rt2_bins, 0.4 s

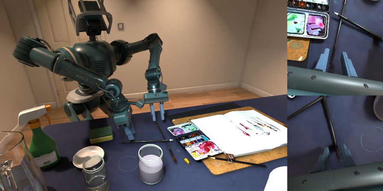R 517 -279 796, 20 15 -97, 52 -85 -2, 30. L 552 -118 799, 34 -35 -87, -70 -71 1, 31. Camera 884 -707 1207, -53 75 -40, 83 56 -4

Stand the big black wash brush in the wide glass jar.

0 128 128 125 128 127 131 185 128 128 124 128 127 127 184
